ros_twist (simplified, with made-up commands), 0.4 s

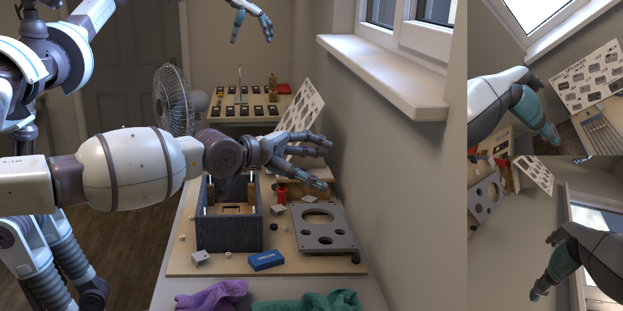R 799 -381 1209, 94 -11 -33, 18 96 19, 119, tips 21 -14 152, 30 130 154, 6 130 155. L 670 535 1374, 0 0 -100, -100 0 0, 119, tips 21 14 152, 30 -130 154, 6 -130 154. Base. Camera 629 -1274 1588, -2 93 -37, 100 1 -3

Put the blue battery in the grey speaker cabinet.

right_twist: {linear: {x: -0.103, y: -0.012, z: -0.128}, angular: {x: 0.61, y: 0.79, z: -0.12}}
right_gripper: {position: 0.119}
right_thumb: {thumb_x: 0.000, thumb_y: 0.000, thumb_z: 0.000}
right_index: {index_x: 0.000, index_y: 0.000, index_z: 0.000}
right_middle: {middle_x: 0.000, middle_y: 0.000, middle_z: 0.000}
left_twist: {linear: {x: 0.000, y: 0.000, z: 0.000}, angular: {x: 0.00, y: 0.00, z: 0.00}}
left_gripper: {position: 0.119}
left_thumb: {thumb_x: 0.000, thumb_y: 0.000, thumb_z: 0.000}
left_index: {index_x: 0.000, index_y: 0.000, index_z: 0.000}
left_middle: {middle_x: 0.000, middle_y: 0.000, middle_z: 0.000}
cmd_vel: {linear: {x: 0.000, y: 0.000}, angular: {z: 0.000}}
